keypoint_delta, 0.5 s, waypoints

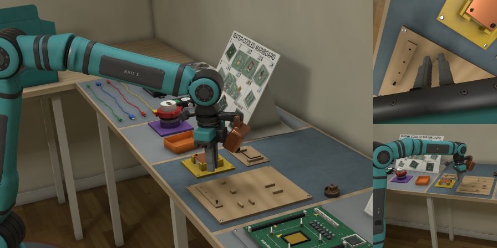R 12 713 1544, 0 100 0, 43 0 90, 13. Camera 763, -3 35 93, 100 8 0

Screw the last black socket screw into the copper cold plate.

R502500434536500505463500494
